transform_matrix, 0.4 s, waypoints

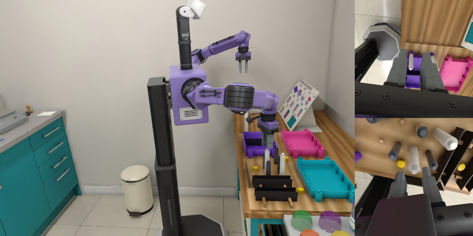R 383 -252 985, 0 0 -100, 26 -97 0, 28. L 439 360 1219, 0 0 -100, 96 -28 0, 25. Base. Camera -27 -1362 1550, 0 94 -33, 100 -4 -9
right matrix: 0.966 0.257 -0.003 0.383 0.257 -0.966 0.001 -0.252 -0.002 -0.001 -1.000 0.985; gripper: 0.028
left matrix: 0.277 0.961 -0.001 0.439 0.961 -0.277 0.000 0.360 0.000 -0.001 -1.000 1.219; gripper: 0.025
base: 0.000 0.000 0.000

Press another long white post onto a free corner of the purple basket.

right matrix: 0.966 0.257 -0.003 0.384 0.257 -0.966 0.001 -0.253 -0.003 -0.002 -1.000 0.961
left matrix: 0.277 0.961 -0.001 0.439 0.961 -0.277 0.001 0.360 0.001 -0.001 -1.000 1.219
